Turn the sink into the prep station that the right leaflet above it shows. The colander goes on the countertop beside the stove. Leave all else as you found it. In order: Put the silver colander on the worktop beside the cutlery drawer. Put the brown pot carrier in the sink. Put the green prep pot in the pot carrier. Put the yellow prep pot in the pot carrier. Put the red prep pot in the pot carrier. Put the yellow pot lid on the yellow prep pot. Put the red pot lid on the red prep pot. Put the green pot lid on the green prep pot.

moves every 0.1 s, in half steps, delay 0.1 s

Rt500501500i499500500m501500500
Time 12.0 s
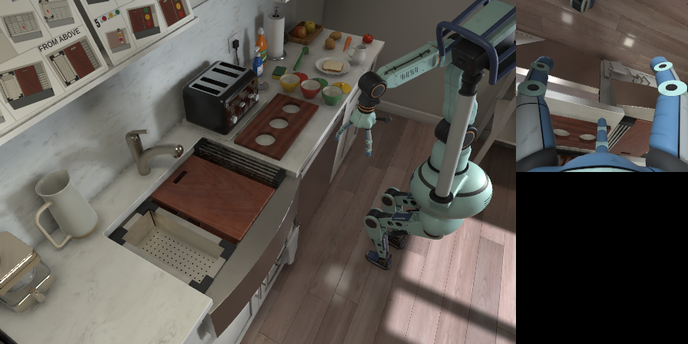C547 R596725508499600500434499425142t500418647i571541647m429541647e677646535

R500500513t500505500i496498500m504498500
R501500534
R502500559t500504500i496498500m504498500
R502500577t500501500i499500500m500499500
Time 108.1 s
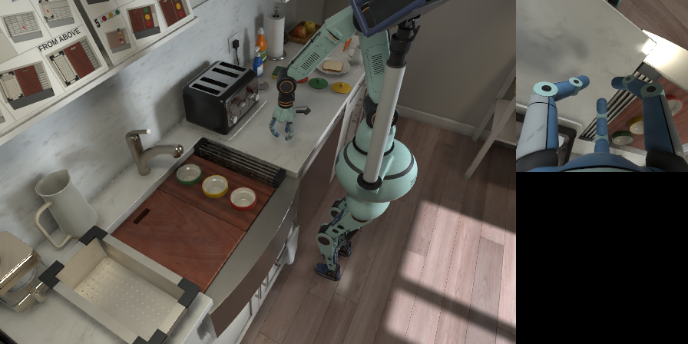C547 R527732530499600499451499413042t500469646i524514646m475514646e586607523

R560492592
R561494593m499500500
R561494593501500498500i501500500
R561494593
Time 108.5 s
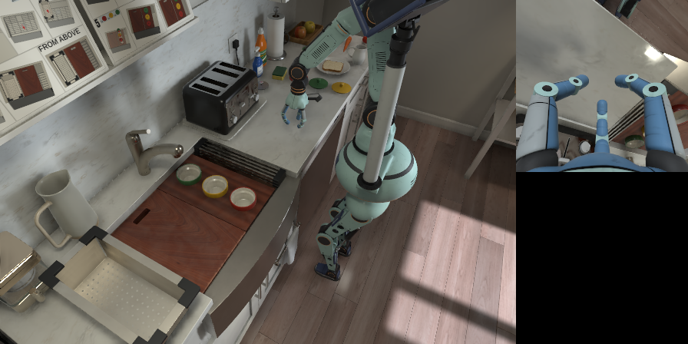C547 R540731550499600499451499413045t500469647i526516647m473515647e595605526

R560492592
R561492593
R560494595
R559494593
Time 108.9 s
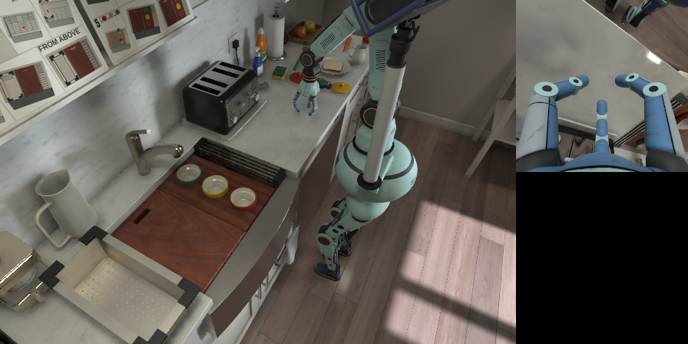C547 R554729570499600499451499413046t500469647i527515647m473515647e598605529

R560494595
R561494593
R560494595
R560496595
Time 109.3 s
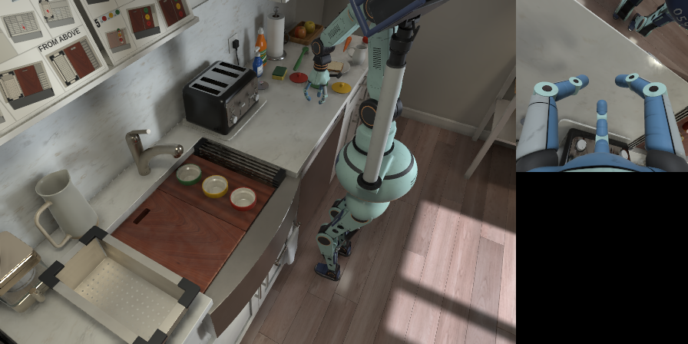C547 R567728590499600499451499413046t500469647i527515647m473515647e599606535

R562498596
R560498595
R562500596
R562500596
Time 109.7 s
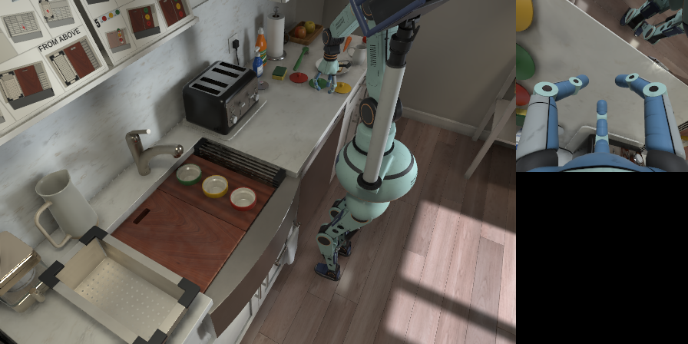C547 R581727610500600499451499413046t500469647i527515647m473515647e599609547

R562500596
R560500595
R562502596
R562502596
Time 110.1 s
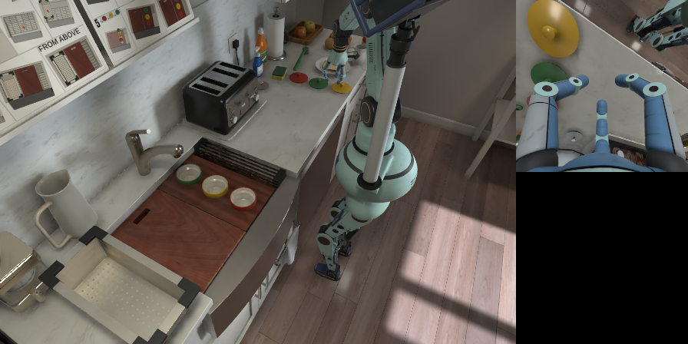C547 R594727630500600500451500413046t500469647i527515647m473515647e602614560

R558502588
R552502579
R541502563
R531502546500500500500
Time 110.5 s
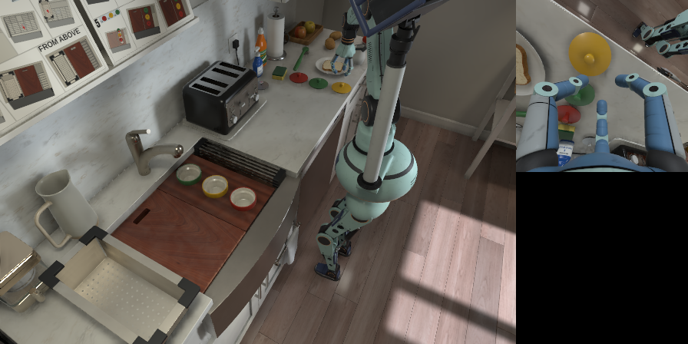C547 R606727646500600500451500413046t500469647i527515647m473515647e606621572

R515500523
R504500508
hold
hold
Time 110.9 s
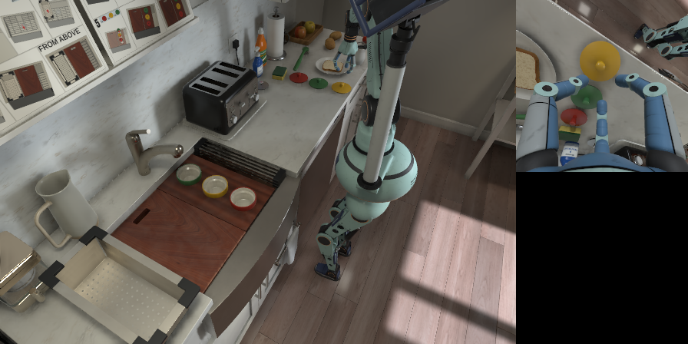C547 R608727649500600499451499413046t500469647i527515647m473515647e607623574

hold
R502520501t500505500i496498500m504498500
R503544502t500506498i491495497m508495497
R505562503t500504500i496498500m504498500
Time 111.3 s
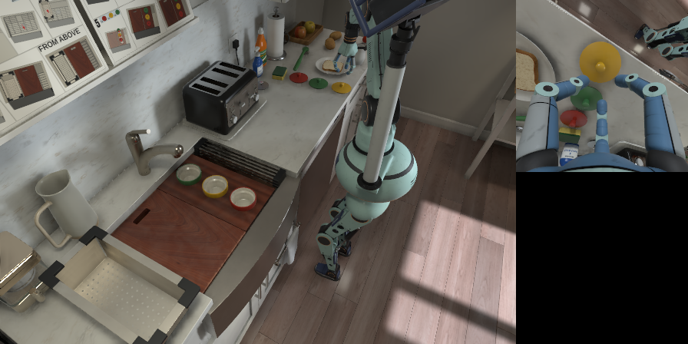C547 R608732650500600499451500413038t500473646i524514647m476514646e607624576

R505572503t500508498i489494496m510494496
R503568502t500498501i501501501m499501501
R502558501t500499501i502501501
R500544500
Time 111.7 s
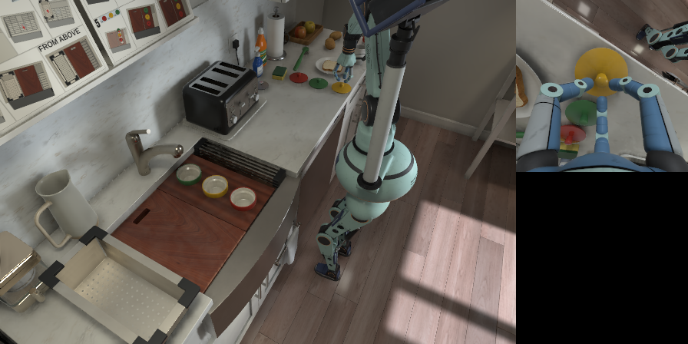C547 R609746651500600499451499413032t500475646i520512646m480512646e608630583

R500536497
R500520500
R500506500
R500500500
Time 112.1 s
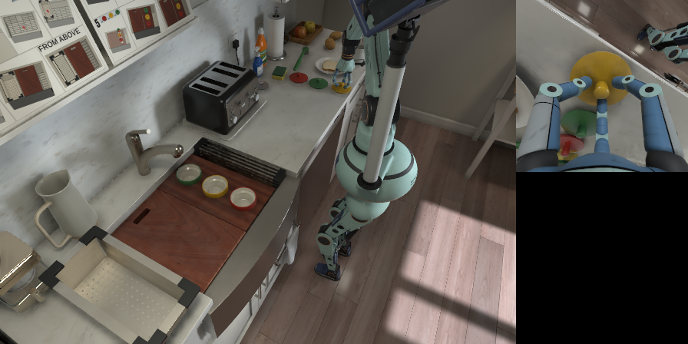C547 R609751650500600499451500413035t500474647i522513647m478513646e607632585

hold
Rt500505500i496497500m503498500
hold
Rt500505500i496497500m504498500
Rt500505500i495498500m504498500
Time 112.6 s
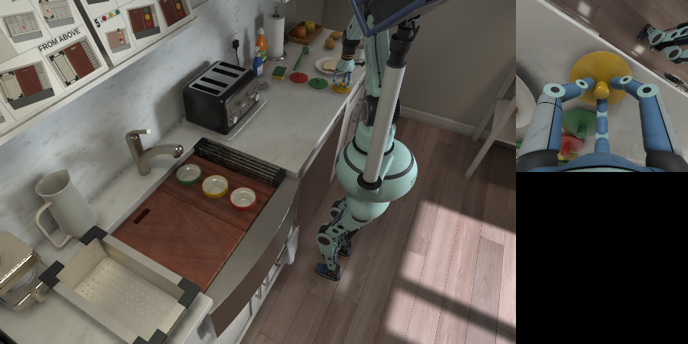C547 R609751650500600500451500413027t500479647i518510647m481511646e607632585

Rt500505500i495498500m504498500
Rt500505500i495498500m504498500
Rt500500499i495497500m504498500
Rt500502499i498498499m501499500
Rt500512495i486492492m512492493
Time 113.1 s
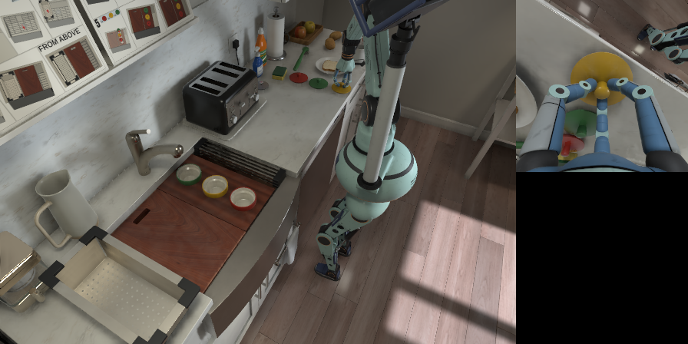C547 R609751650500600500451500413020t500482647i515509648m484509647e607632585

Rt500522489i475486482m524486484
Rt500527484i469482475m531482476
hold
hold
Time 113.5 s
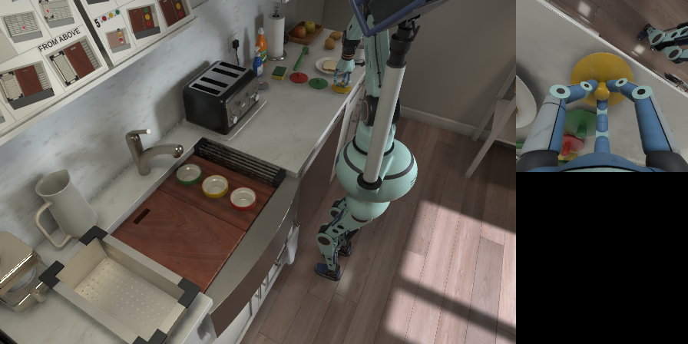C547 R609751650500600500451500413015t500485646i513508646m485509646e607632585

R500474500
R500446500t500524485
R500420500
R498406499
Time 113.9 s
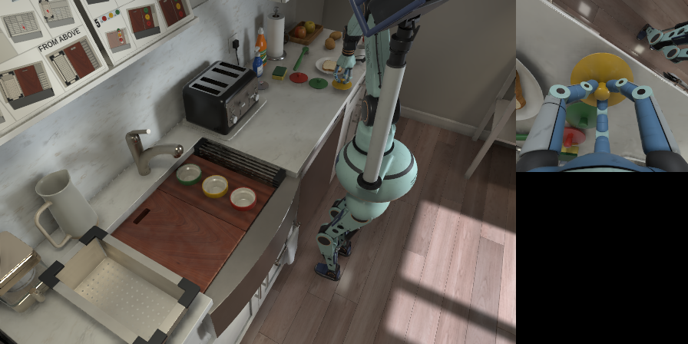C547 R609741650500600500451500413015t500485646i513508646m485509646e608628580

R490402490
R477408477
R454438450500500500500
R435476429
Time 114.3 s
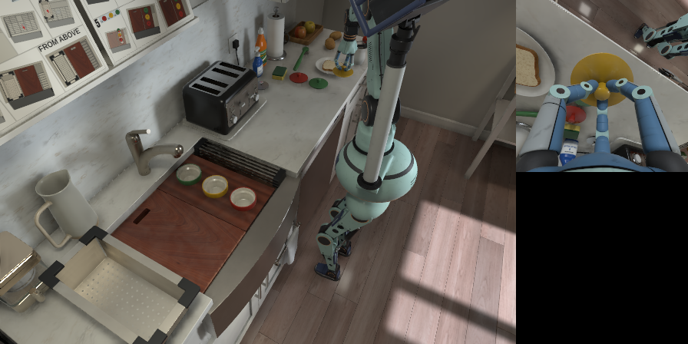C547 R604722645500600500451500413015t500485646i513508646m485509646e606619568

R428494419
R428498419
R427498421
R426498418
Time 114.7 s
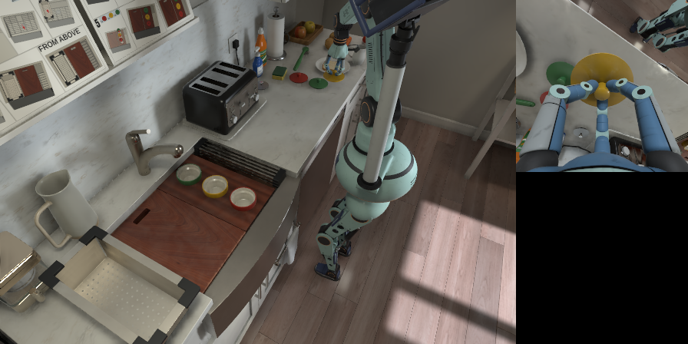C547 R588722627500600501451501413015t500485646i513508646m485509646e600612556

R426500418
R426500418
R426502421
R427502421
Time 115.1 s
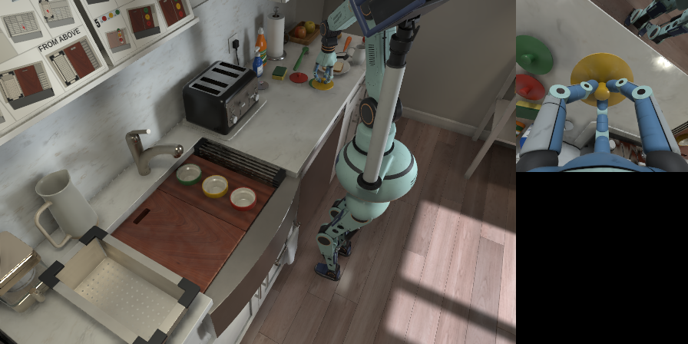C547 R571722609500600501451501413015t500485646i513508646m485509646e597608544

R427504421
R426506418
R426508418
R426510421
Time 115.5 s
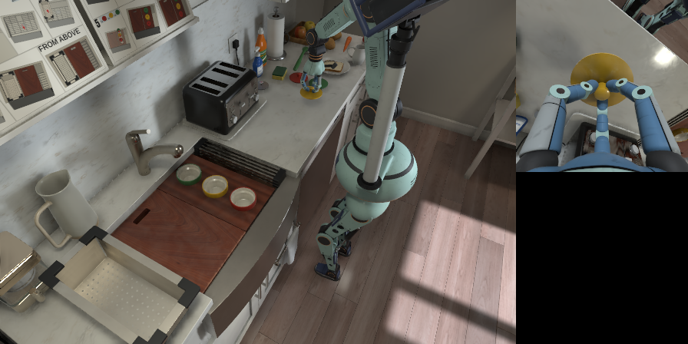C547 R555723592500600501451501413015t500485646i513508646m485509646e595607537

R426510421
R425512419
R425512419
R426512421
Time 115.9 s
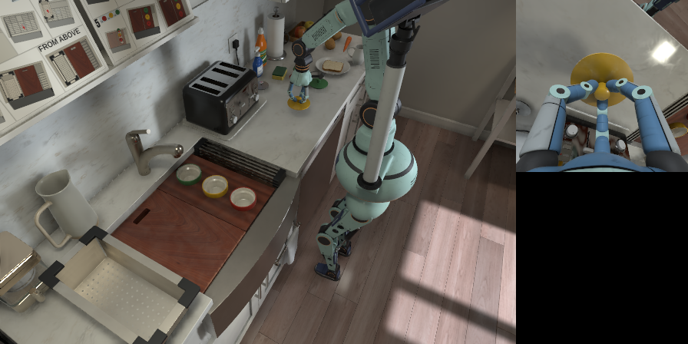C547 R539726574500600500451501413015t500485646i513508646m485509646e591607533

R426512421
R425512419
R425512419500500500500
R425514419
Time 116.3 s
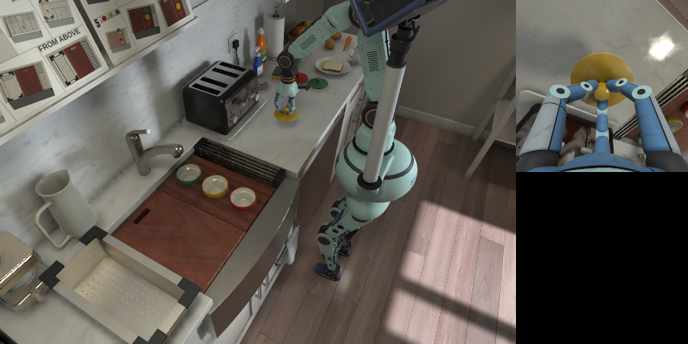C547 R524728557501600501451501413015t500485646i513508646m485509646e583609531

R425514419
R426512421
R425512419
R424514421
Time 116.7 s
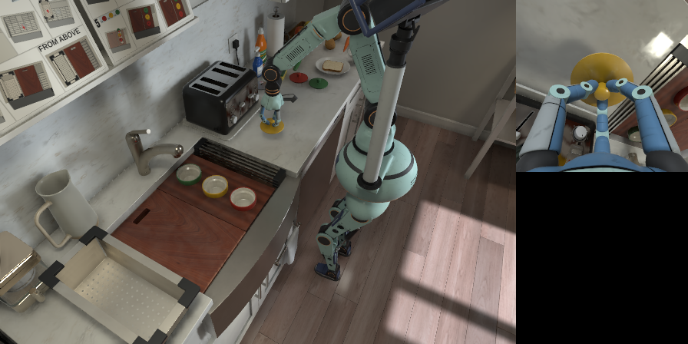C547 R508731540501600501451501413015t500485646i513508646m486509646e572613527

R423514418
R425514419t500524486i471482477m529481476
R426514421
R425514419
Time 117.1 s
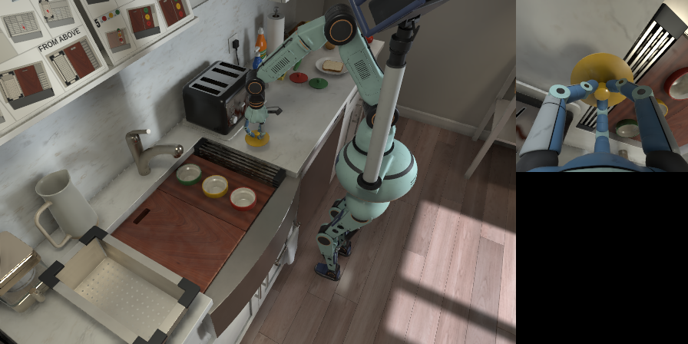C547 R492734522501600501451501413015t500485646i513508646m486509645e560619521

R423512418
R425512419
R425514422
R424514421
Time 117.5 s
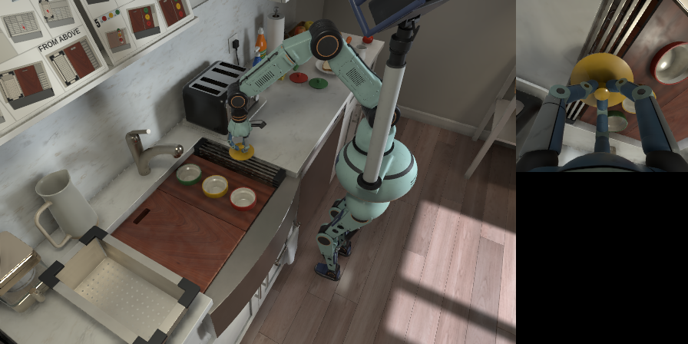C547 R475736505501600500451501413015t500485646i513508646m486509645e548629513

R424514421
R425514422
R432512427
R437510433
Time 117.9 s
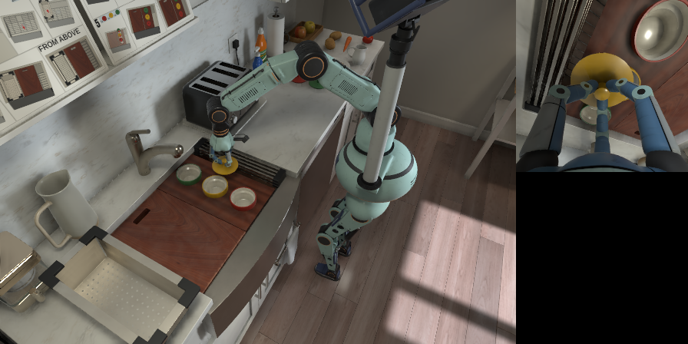C547 R459739488501600500451501413015t500485646i513508646m486509645e537643504

R451508448
R465506463
R481504482
hold
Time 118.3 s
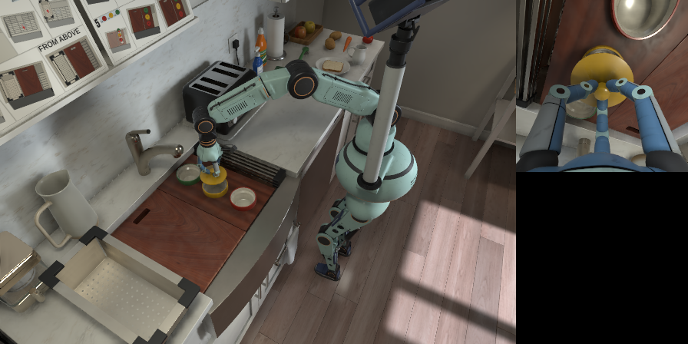C547 R452741479501600500451500413015t500485646i513508646m486509645e532654499

hold
R500498500
hold
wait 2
R502518501
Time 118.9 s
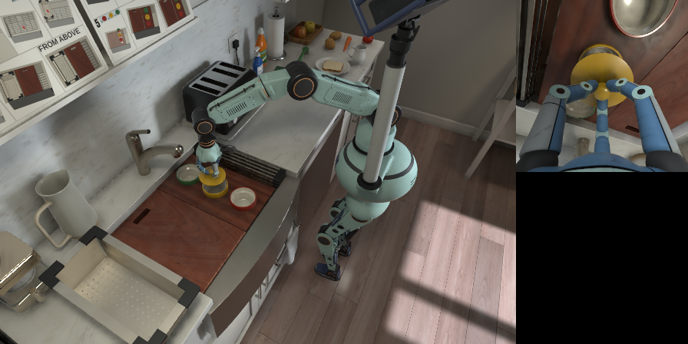C547 R451741479500600500451500413015t500485646i513508646m486509645e532654499

R503538502
R503546502
R503544502
R502534501
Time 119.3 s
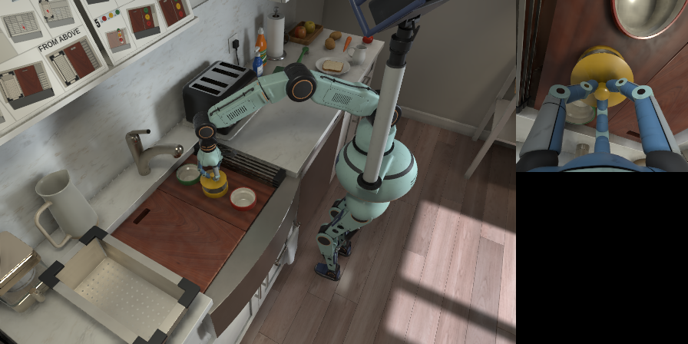C547 R452748480500600500451500413015t500485646i513508646m486509645e530657499

R500524500
R500518500
R500518500
R500510500
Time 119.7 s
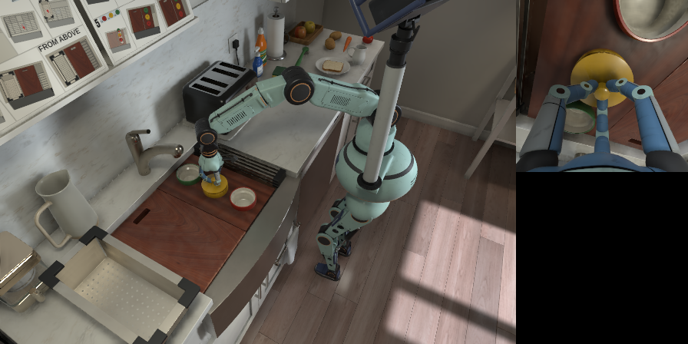C547 R452754480500600500451500413015t500485646i513508646m486509645e529659499

hold
Rm528480477
hold
R500504500t500519490i477487484m522484484
R500502500t500507497i491495496m508494496
Rt500499500i501500500m499501500
R500500500t500497500i503501500m498501500
Rt500495500i504502500m496502500
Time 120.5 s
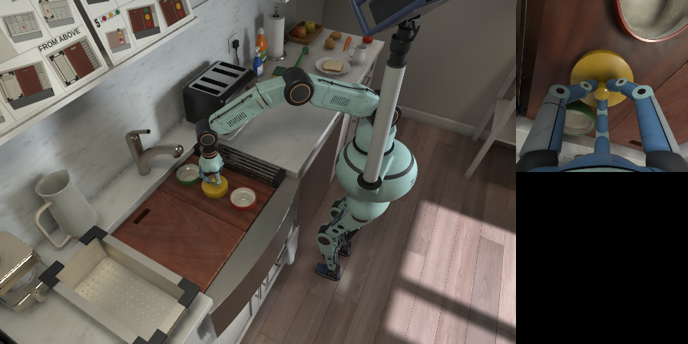C547 R452754480500600500451500413019t500483646i514508646m484510646e529659499

Rt500485500i513508500m488507500
R500494500m487507501
R500472500t500491500i509505500m493504501
R502448501t500498500
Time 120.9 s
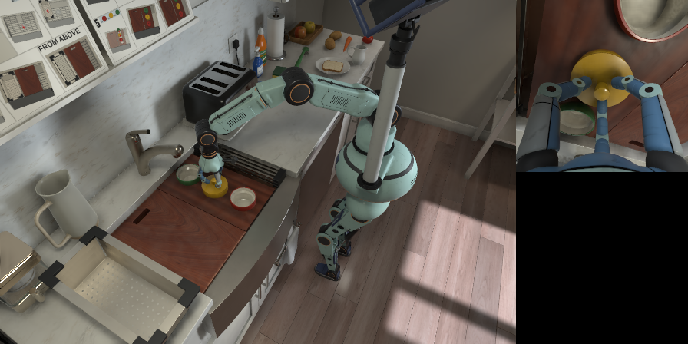C547 R452753480500600500451500413044t500469647i525515646m473516646e530657499

R511428513i501500500
R523422526
R546442550
R565474571
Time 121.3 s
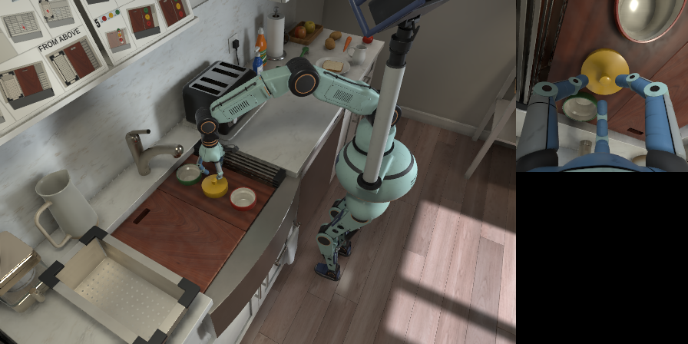C547 R455738484500600500451500413046t500469647i527515646m473516647e537645503

R574488582
R572492586
R567496585
R567496589
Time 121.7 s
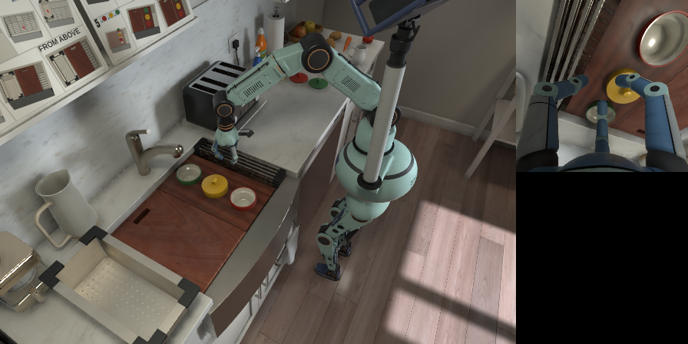C547 R471736501499600499451499413046t500469647i527515646m473516647e547630513

R564496590
R561494593
R557496592
R554496593
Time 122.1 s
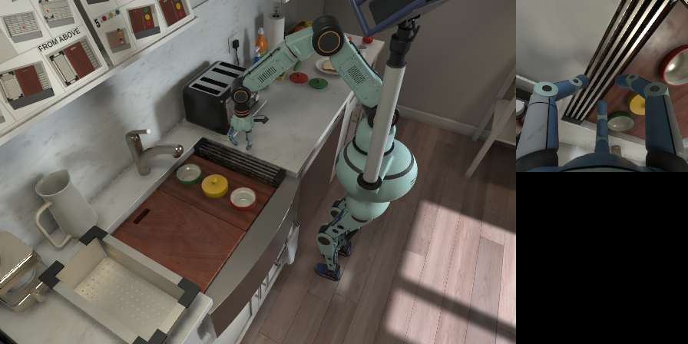C547 R485735521499600499451499413046t500469647i527515646m473516647e556622522

R554496597
R554496597
R553496594
R553496594
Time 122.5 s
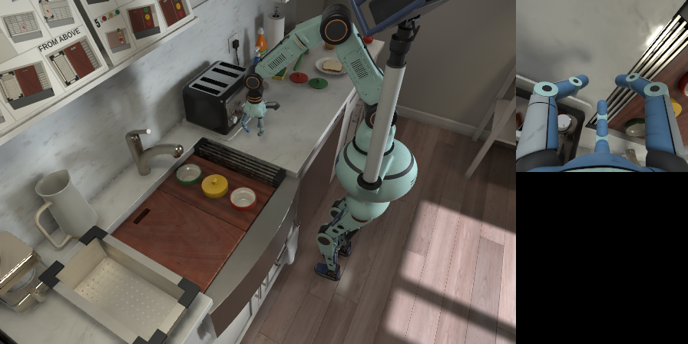C547 R496734542500600499451499413046t500469647i527515646m473516647e564618530

R553496594
R553496594
R554496597
R552496596
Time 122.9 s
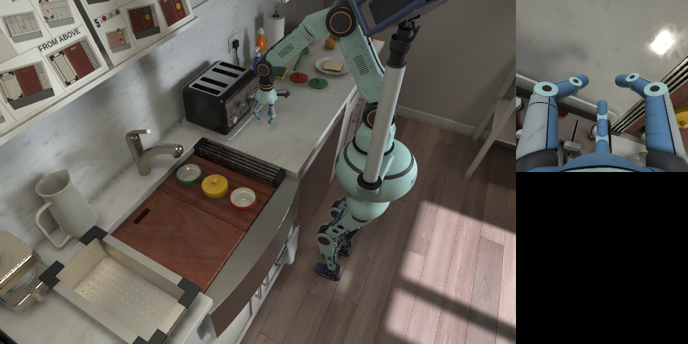C547 R508734563500600500451500413046t500469647i527515646m473516647e570616537

R552496596
R551496593500500500500
R553498594
R554498597
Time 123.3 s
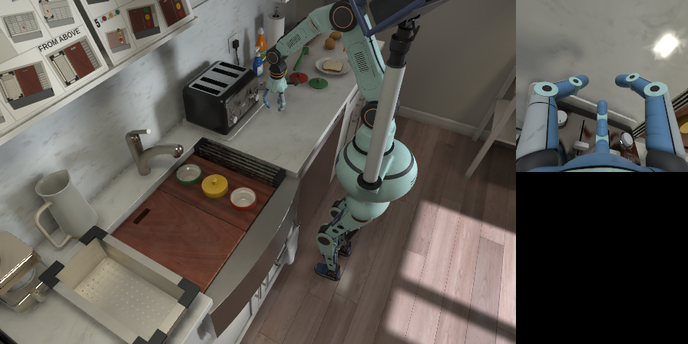C547 R520733583499600499451499413046t500469647i527515646m473516647e575616545

R554496597
R554496597
R552498596
R551498598
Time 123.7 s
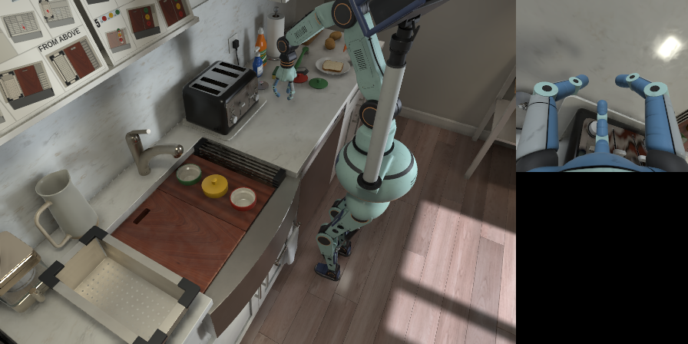C547 R532732604499600499451499413046t500469647i527515646m473516647e578618554

R547498600
R544498600
R537498603
R533500605
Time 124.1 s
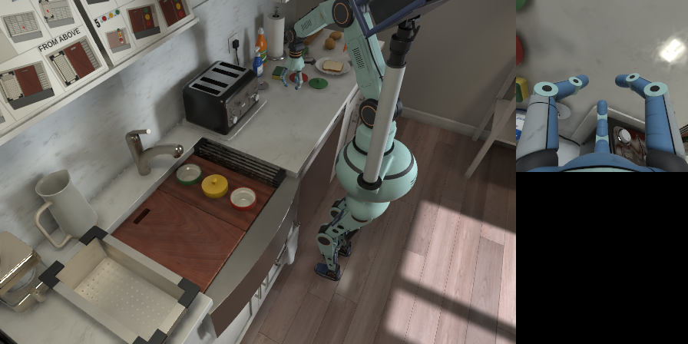C547 R542731626500600499451499413046t500469647i527515646m473516647e580624566

R528500606
R522500607
R518502609
R515502606
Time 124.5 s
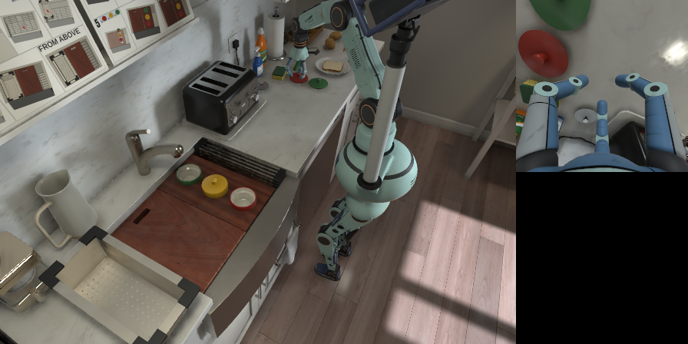C547 R548731649500600499451499413046t500469647i527515646m473516647e581636580

R514502601
R513502593
R511502574
R506500553
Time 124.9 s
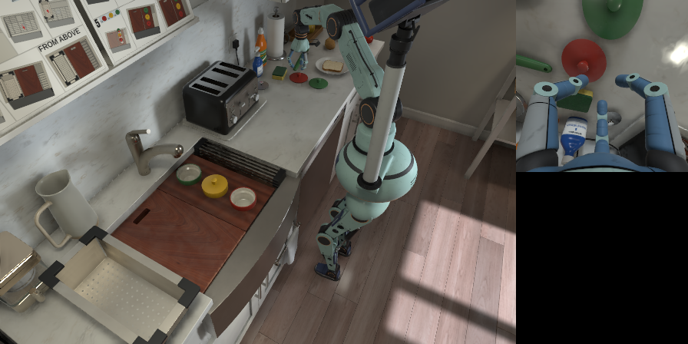C547 R551731670500600499451499413046t500469647i527515646m473516647e581652593

R502500528
hold
R500500500
hold
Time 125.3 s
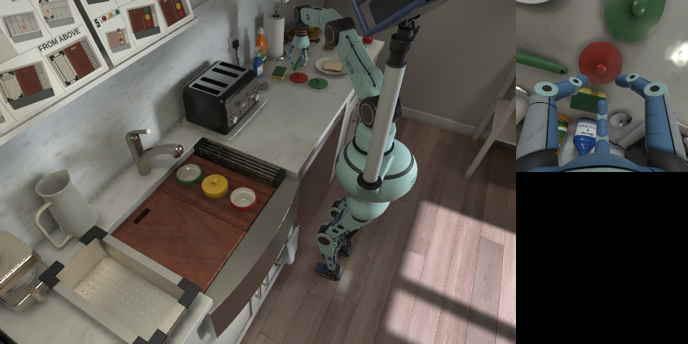C547 R552731675500600500451500413046t500469647i527515646m473516647e582656595

hold
R502516501t500505500i496498500m504497500
R505536503
R505552503
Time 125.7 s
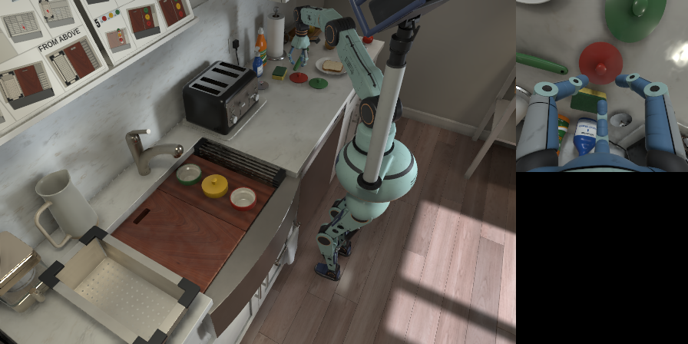C547 R552734676500600500451500413042t500471647i526515646m475515647e582658596

R504558501t500503499i496498499m504498499
R503554500t500507498i491495497m509495497
R502544501t500501500i499500500m500500501
R500538500t500498501m498501501
